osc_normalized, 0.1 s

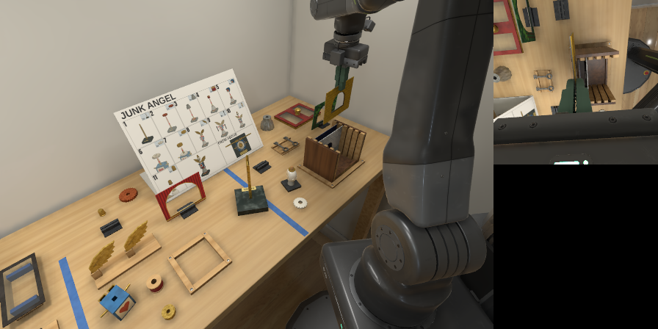R 30 -503 1104, -4 -4 -100, -59 81 0, 2. Base. Camera 339 221 1454, -1 -76 -65, -100 7 -7

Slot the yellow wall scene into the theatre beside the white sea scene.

[0.037, 0.116, -0.005, 0.000, 0.000, 0.000, 0.95, 0.000, 0.000, 0.000]
